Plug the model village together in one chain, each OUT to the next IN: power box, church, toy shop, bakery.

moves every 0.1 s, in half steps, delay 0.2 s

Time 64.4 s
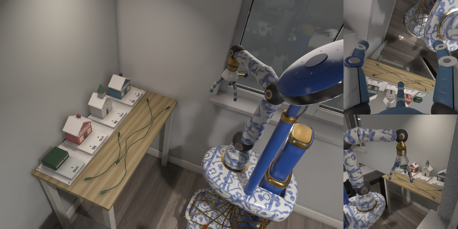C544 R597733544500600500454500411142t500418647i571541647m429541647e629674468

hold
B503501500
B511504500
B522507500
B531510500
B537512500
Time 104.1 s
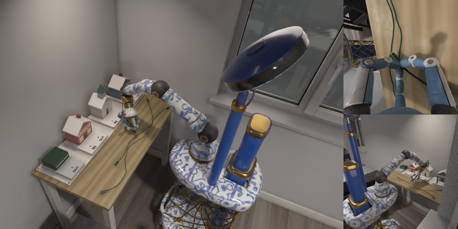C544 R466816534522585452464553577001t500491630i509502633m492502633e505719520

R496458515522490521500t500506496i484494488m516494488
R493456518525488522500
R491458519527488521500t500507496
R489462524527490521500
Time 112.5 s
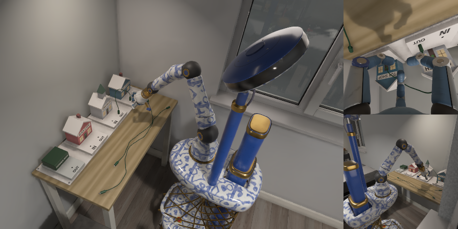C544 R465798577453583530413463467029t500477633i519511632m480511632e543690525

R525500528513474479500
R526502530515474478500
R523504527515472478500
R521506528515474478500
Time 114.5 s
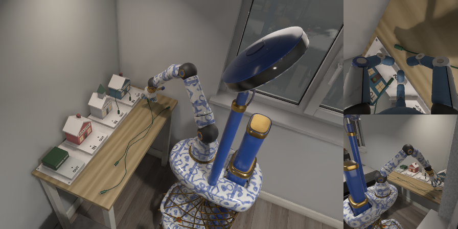C544 R485811609487586549497549413029t500477633i519511632m480511632e538701537

R500520511511480484500
R500514509508486488500
R499510507508490492500
R499506503505494496500
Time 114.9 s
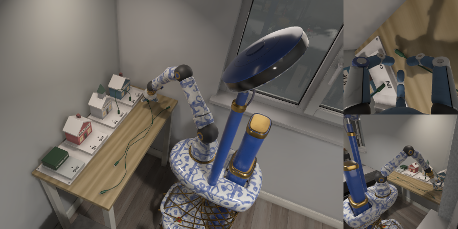C544 R485815611489584553513554417029t500477633i519511632m480511632e533705537

hold
hold
hold
R499508507500498500500
R498518516500496500500
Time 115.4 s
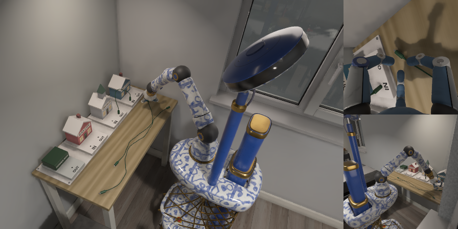C544 R485816611489583554516555418029t500477633i519511632m480511632e531705536

R496528521500496500500
R495532519500494500500
R497530512
R499524507
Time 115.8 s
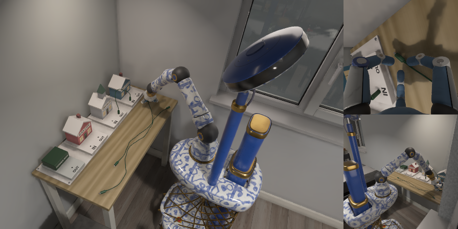C544 R484821615488584554519555419029t500477633i519511632m480511632e530710540

R497516503500498500500
R499510503
R501506502
hold
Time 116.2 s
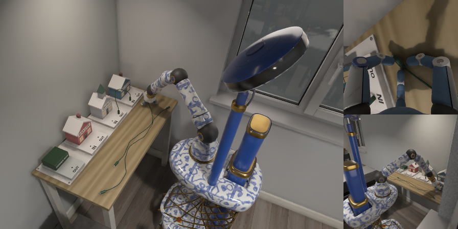C544 R484825616487584553520555419029t500477633i519511632m480511632e529713541

Rm500501501
hold
Rt500503500i498499501m502500501
R500500500t500505500i496498500m504499500
Rt500505500i496498500m504498500
Rt500504500i495498500m505498500
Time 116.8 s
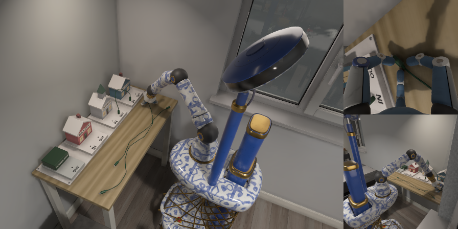C544 R484825616486584553520555419025t500479633i518510633m482510633e529713541

Rt500504500i496498500m504498500
R500502500t500504500i496498500m504498500
Rt500504500i496497500m504498500
R500504500t500499500i496497500m504498500
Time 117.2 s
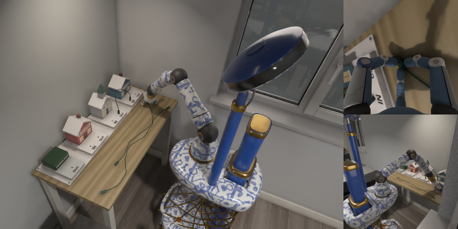C544 R484826616487584553520555419014t500484633i512507633m487507632e529713541

Ri496497500m500501500
R503506501t500500499i499500500m501500500
Rt500505498i496498497m505498497
R501506502i496498496
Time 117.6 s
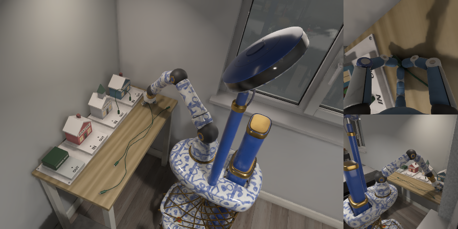C544 R484826616486584553520555419012t500483632i510505633m488506633e528713541

Rt500504499
R501496502m506498497
R501486502t500501501
R502476499i496498498
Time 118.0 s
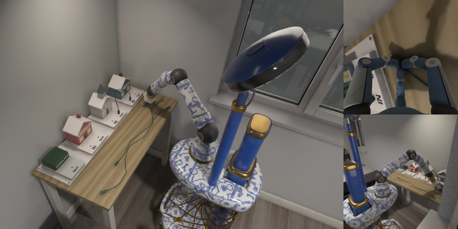C544 R484825616487584553520555419007t500487631i509505631m490505632e529713541

R501470497t500502499i495498497m505498497
R500464500t500503499i494497497m505497497
R500464500t500504498i493497496m506497496
R500478500m507497495
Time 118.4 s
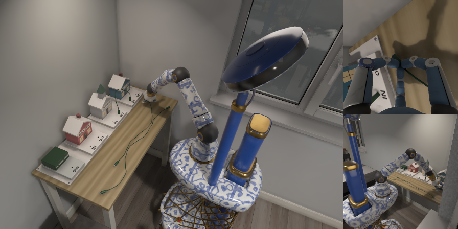C544 R484819616487584553520555419005t500488631i509504632m490504632e532709541

Rt500503499i492497495m509497495
Rt500503499i491497494m509497494
Rt500503499i490496494m510497494
R500498500501502502500
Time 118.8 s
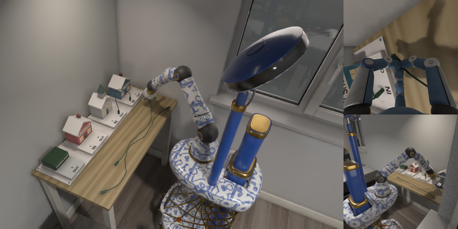C544 R484817616487584553520555419002t500492629i508503632m491503632e534708540

R498490494496508506500t500503499
R497480488491514510500m511497493
R495472483488520514500
R491470475486526517500t500504498i489496493m511496493
